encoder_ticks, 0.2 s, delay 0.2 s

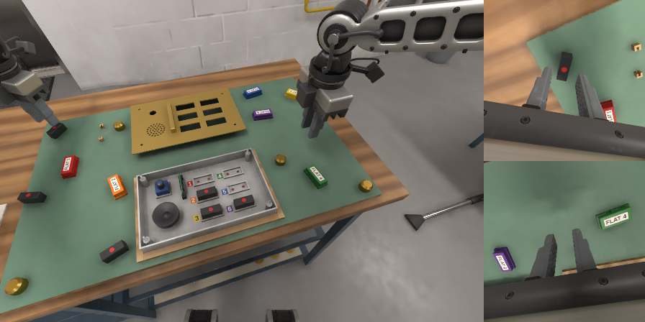R joints 101 33 -113 92 -82 73 -51, 476 -152 88, 0 0 -100, -95 -30 0, 23. L joints 93 51 -113 49 -75 76 -22, 530 482 67, 0 0 -100, -30 -95 0, 33. Torso joints 425. Base. Head 0 53. Camera 114 0 449, 60 0 -80, 0 -100 0
3193,2425,764,3100,1120,2878,1467,23,3103,2628,767,2604,1196,2912,1801,33,425,0,0,2048,2049,2654

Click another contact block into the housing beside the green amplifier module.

3193,2425,765,3100,1120,2878,1466,23,3100,2625,767,2600,1195,2907,1799,33,425,0,0,2048,2049,2654
